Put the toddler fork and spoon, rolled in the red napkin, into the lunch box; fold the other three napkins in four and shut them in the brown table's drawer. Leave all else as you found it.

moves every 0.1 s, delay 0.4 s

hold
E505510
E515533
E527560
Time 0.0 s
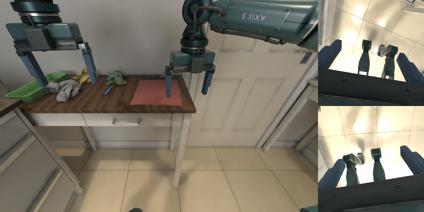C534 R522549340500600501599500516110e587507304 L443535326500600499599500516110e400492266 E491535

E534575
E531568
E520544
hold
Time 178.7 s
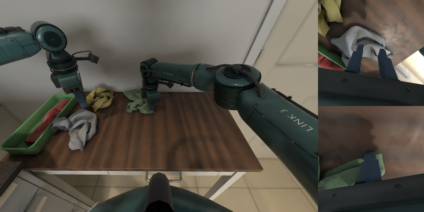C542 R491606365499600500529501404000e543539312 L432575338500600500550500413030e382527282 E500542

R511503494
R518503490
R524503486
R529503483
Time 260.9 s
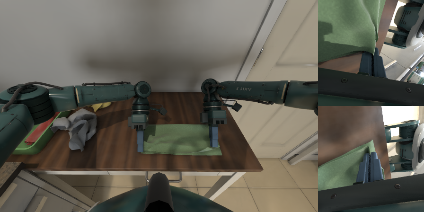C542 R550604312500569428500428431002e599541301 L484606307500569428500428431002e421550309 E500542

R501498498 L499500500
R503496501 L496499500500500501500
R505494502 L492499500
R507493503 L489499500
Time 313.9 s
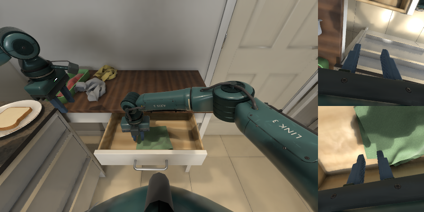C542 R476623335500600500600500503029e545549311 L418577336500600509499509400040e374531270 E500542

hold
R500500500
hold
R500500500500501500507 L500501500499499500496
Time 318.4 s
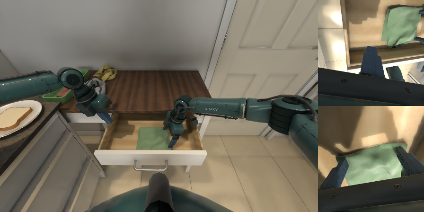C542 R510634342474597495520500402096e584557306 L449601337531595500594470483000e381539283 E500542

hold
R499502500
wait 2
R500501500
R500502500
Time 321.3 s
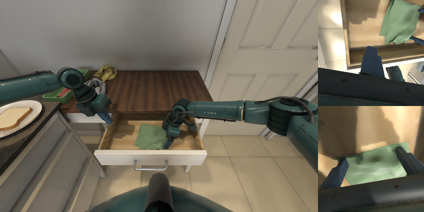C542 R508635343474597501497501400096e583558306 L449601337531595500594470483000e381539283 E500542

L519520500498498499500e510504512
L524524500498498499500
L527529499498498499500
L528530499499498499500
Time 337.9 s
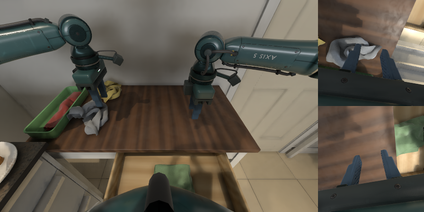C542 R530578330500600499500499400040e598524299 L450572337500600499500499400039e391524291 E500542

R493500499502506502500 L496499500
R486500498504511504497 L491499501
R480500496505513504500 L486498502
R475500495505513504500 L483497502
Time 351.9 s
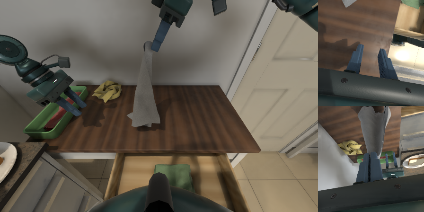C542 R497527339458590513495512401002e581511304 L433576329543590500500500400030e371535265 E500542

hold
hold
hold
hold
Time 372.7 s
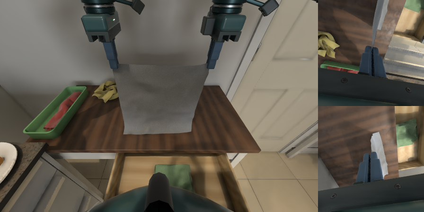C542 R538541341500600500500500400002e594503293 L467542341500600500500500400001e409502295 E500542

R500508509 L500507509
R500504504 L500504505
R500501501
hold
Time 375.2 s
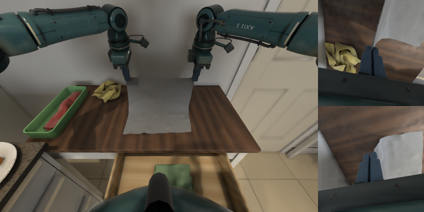C542 R537568370500599512500512401002e584517304 L467570370499599513500513401001e418517306 E500542

R500505506 L500505506
hold
hold
L500500500
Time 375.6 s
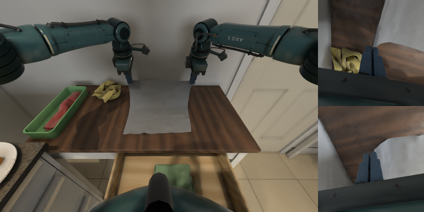C542 R538576378500598518500518402002e581521307 L467578378500598519500519402001e421521308 E500542

hold
R500500500
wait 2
R499498496503499500500 L500498495503500500500
R498496490506499500500 L500496489505500500500
R498494485507500500500 L499494483507500500500
R497494483507500500500 L499495480507500499500
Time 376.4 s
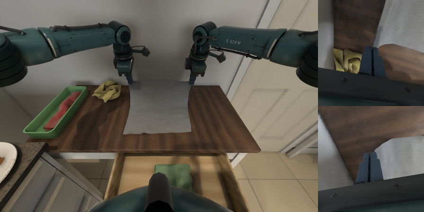C542 R538577379500598520500520402002e581522307 L467579379500598521500521402001e421522308 E500542

R498496483506500500500 L499497480505500499500e481491489
R498498485505500500500e513492491 L499499483504500500500
R499500486504500500500e511493492 L500500484504500500500
R499500486504500500500e511495492 L499501484504500500500
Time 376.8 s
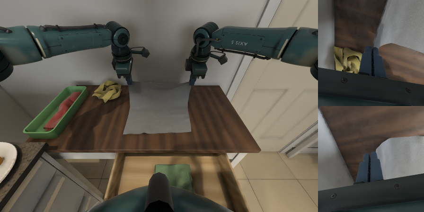C542 R537576376500596527500527404002e586520304 L467577375499596528500528404001e415519305 E500542

R498500486504500500500e510496493 L499500484504500500500
R498500486505500500500 L499500484505500500500
R498502485505500500500 L499502483505500500500
R499505484505500500500 L499505483505500500500
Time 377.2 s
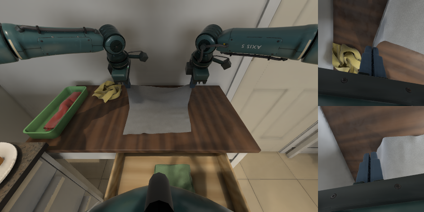C542 R536575369500594535500535406002e592517300 L467577367500594535501535406001e408516301 E500542

R499507484506500500500 L499507483506500500500
R498509484506500500500 L499510482506501500500
R498510484506500500500 L500511482506500500500
R499511484506500500500 L499511482506500500500
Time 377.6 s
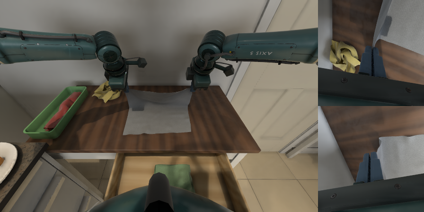C542 R535576362500591542500542409002e597516298 L466577360500591542501542409001e403515298 E500542

R500512484506500500500 L500512483506500500500
R500513484506500500500 L500513484506500500500
R500514485506500500500 L500514485506500501500e498504500
R500514485506500500500 L500514485506500501500e500504501
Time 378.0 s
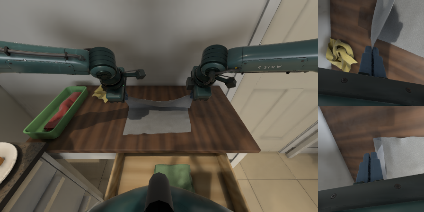C542 R535579355500586550500550414002e600516295 L466581352500587550501550413001e398516295 E500542

R501514485506500500500 L500514485506500500500
R500514485506500500500e500506502 L500514486506500500500
R500516485506500500500 L500516486506500500500
R500518486506500500500 L500518486505500500500
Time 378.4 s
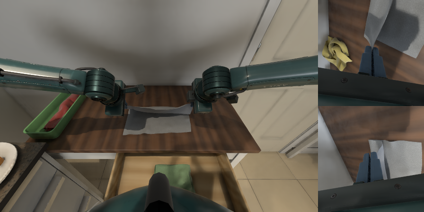C542 R535585348500581558500558419002e603519294 L466586345500581558500558419001e396518294 E500542

R500519487505500500500 L500519487505500500500
R500518488505500500500 L500518488506500500500
R500515490504500500500 L500516490504500500500
R500513492503499500500 L500513492502500500500
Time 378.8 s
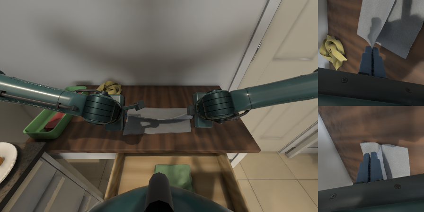C542 R535591342500576566500566424002e604522295 L466593338500576565500565424001e396522295 E500542

R500510494 L500510494502500500500
R500508495501500500500 L500508496
R500505498 L500505498
L500502499
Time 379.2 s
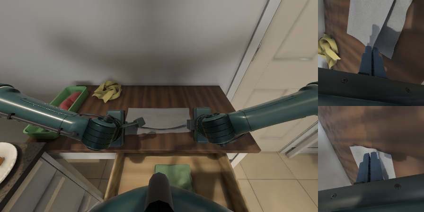C542 R535599336500571571500571429002e603529297 L466601333500571571501571429001e397529298 E500542

hold
R500500500
hold
R500500499 L500500499
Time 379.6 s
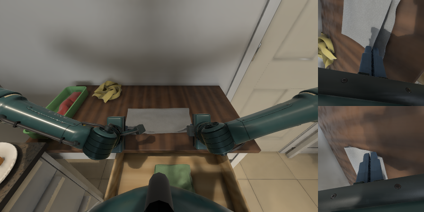C542 R535602334499569572500572431002e603532298 L466604331500569572501572431001e398533299 E500542

R500501498 L500501497
R500501497 L500501496
R500501497500500500510 L500501496500500500510e502498501
R500500498500500500505e498496501 L500500498500500500505
Re498495501 L500499499
R500499500500500500504
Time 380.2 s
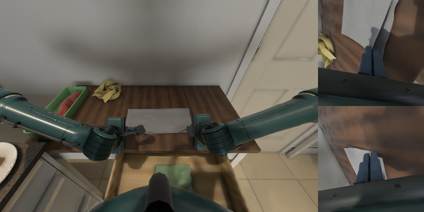C542 R535603334500569572500572431002e602532298 L466604330500570572501572430001e398533299 E500542

R500499500500500500510 L500499500
R500498500 L500498500
R500497500 L500497500500500500509
R500494497 L500495497
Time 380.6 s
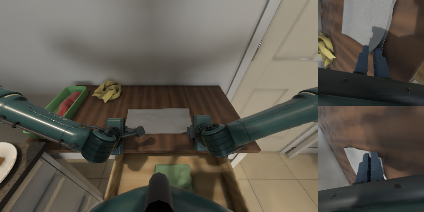C542 R535603333500569572500572431003e602531298 L466604329500569572501572431011e399532299 E500542

R500491494 L500491494500500500506
R500489492 L500488492
R500487492500500500507 L500487492500500500504
R500488496496499498500 L497487495497500501500
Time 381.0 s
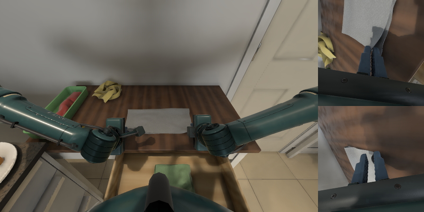C542 R535602333500569572500572431013e602531298 L466603329500569572501572431008e398532299 E500542

R499490499491497497509 L493487499492500501504
R498491502488496497500 L489487502490500500500
R497490503488495497505 L486486503490500500504
R497490504488495497500 L483486502490500500500
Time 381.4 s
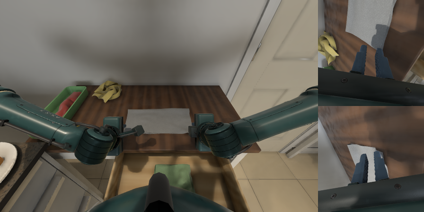C542 R535597330499569572500572431016e603528297 L465599326500569572501572431018e398529298 E500542

R498491504488496496505 L482485503490500500503
R497492504488496496500 L483486503489500500500
R497492505488495497500 L485488503489500500500
R496493505489493497500 L487488503491500500500e492492486
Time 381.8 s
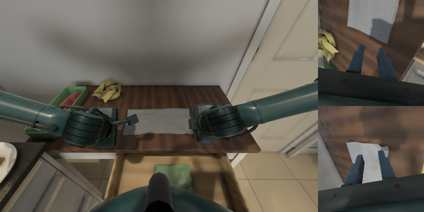C542 R534593330499580561508560421030e604522294 L461593327499578562500562422026e391523291 E500542

R494493506491491497504e493492502 L488489503492500500500e494493489
R493494508492490497500e491493504 L488490503493500500500
R492494509492489497500 L489490504493500500500
R491494509493489497500 L489490504493500500500
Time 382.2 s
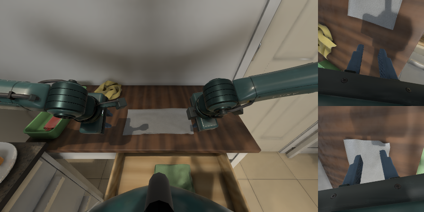C542 R533589332500589545517544412035e603517294 L454587328500587549500549413029e384519282 E500542

R492494509493489497503 L489490504493500500500
R492495508492489497500 L490491503493499500500
R493496508492489497500 L492492503492499501500
R494497506493489497500 L493494502493500501500
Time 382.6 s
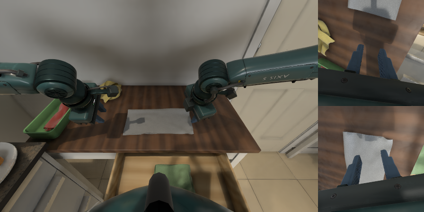C542 R530586335499595533532531410039e599514295 L449582329500592538500538408029e381517277 E500542

R496497504493489497500 L494495501493500500500
R497498502495493498500 L497497500495500500500
R499499501498497499503
L500500500500500500500
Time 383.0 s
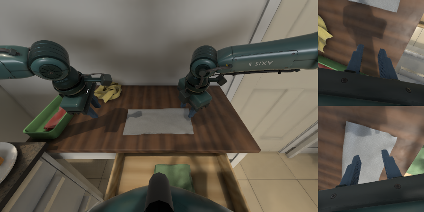C542 R526584339499598521548519414042e594514299 L444578331500596528500528404029e381516276 E500542

hold
hold
hold
R497502500499494499500
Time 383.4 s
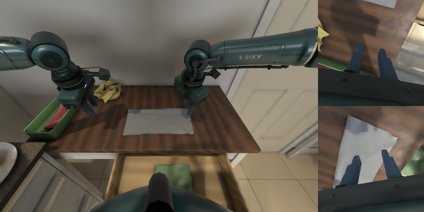C542 R525583340500599514558511419043e591515300 L443577331499598521500521402029e381516277 E500542

R494504501498488499500
R490505501498486499500
R488505501498485499500
R486506502498485499500
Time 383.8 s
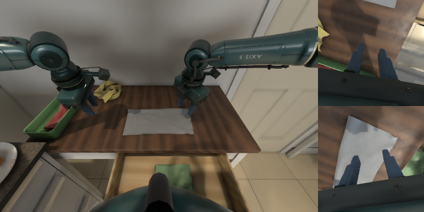C542 R525583340500599514558511419045e591515300 L443577331500598521500521402029e381516277 E500542

R485507502498486499500
R484508502498486499500
R483508502498485499500
R483508503498485499500e483504507
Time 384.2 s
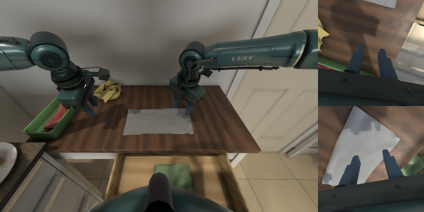C542 R521585341500599511573508432045e588517303 L443577331499598521500521402029e381516277 E500542

R484509502498486499500e483504506
R484510502498486499500
R485509502498486500500
R486508502498485500500
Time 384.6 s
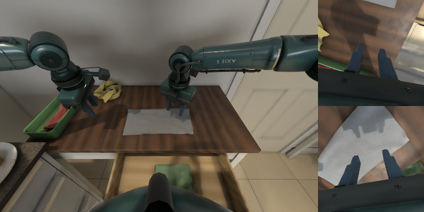C542 R514588342499600508586504450045e582520306 L443577331499598521500521402029e381516277 E500542

R488509502498486499500
R490510501498488499500
R491512501499490500500
R492512501500492500500
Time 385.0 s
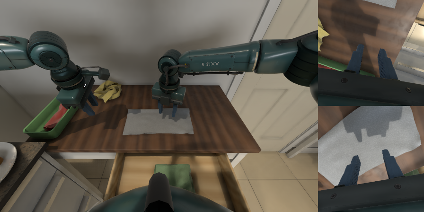C542 R507592343500600504595502469045e574522309 L443576331499598521500521402029e381516277 E500542

R493513501499492500500
R495512501499492500500
R496511500500493501500
R497510500500495501500
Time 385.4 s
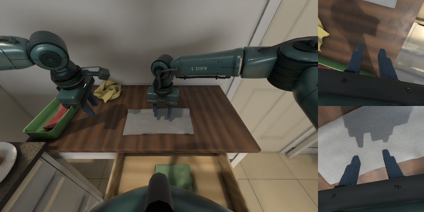C542 R503596343500600501599500488045e569526311 L443576331499598521500521402029e381516277 E500542

R499508500500498500500
R500507500
R500505500
R500503500
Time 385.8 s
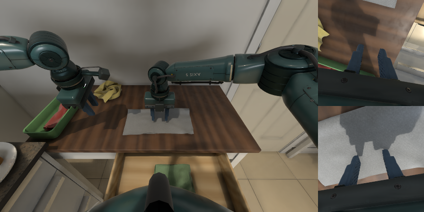C542 R500602343500600500600500500045e566530312 L443576331499598521500521402029e381516277 E500542

hold
hold
hold
R501501500
